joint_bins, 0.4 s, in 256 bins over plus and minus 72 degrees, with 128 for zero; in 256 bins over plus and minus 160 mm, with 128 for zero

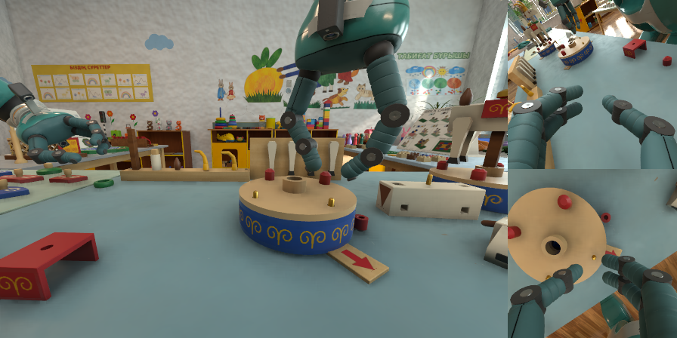R joints 137 56 -83 127 108 -82 -139, 370 -50 97, 0 0 -100, -54 -84 0, 22, tips 0 -20 146, 12 19 147, -12 19 146. L joints 120 91 -120 69 0 97 116, 471 353 91, -24 -90 -35, -80 39 -46, 23, tips 0 21 146, 12 -19 147, -12 -19 147. Torso joints 297. Base. Head 6 12. Camera 178 10 126, 97 11 -21, 11 -99 0

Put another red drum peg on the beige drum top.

127 133 125 128 127 130 145 47 128 127 128 128 128 128 128 128 128 128 128 128 128 128 128 128 46 128 128 128 128 128 128 128 128 128 129 128 128 128 128 128
